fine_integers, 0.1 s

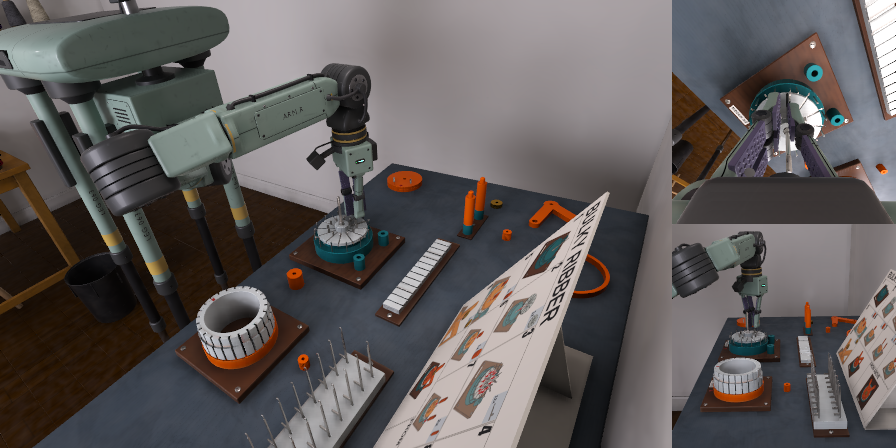R 565 108 92, 0 0 -100, 84 -54 0, 8. Base. Camera 983 -438 516, -55 62 -55, 79 60 -11
56536,10766,9221,27516,15101,64,847,0,0,0

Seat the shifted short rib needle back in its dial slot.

56770,10608,9021,27516,15101,64,924,-8,-6,-1
